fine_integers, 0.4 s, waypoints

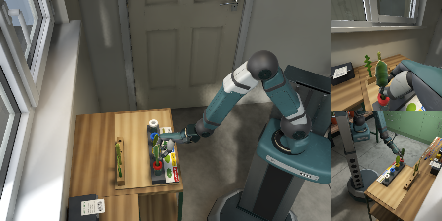R 345 -449 160, 66 -15 -74, -23 -97 -1, 0, tips 16 36 124, 16 57 126, 7 44 68. Base. Camera 1089 18 1358, -60 -35 -72, -50 87 0
34527,-44910,15978,28384,-3393,11003,0,1587,3572,12416,1605,5707,12577,678,4428,6786,0,0,0

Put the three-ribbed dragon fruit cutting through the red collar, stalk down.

34553,-44902,12193,28426,-3581,11031,0,1577,4006,12306,1671,5269,12451,677,4411,6733,-26,0,1
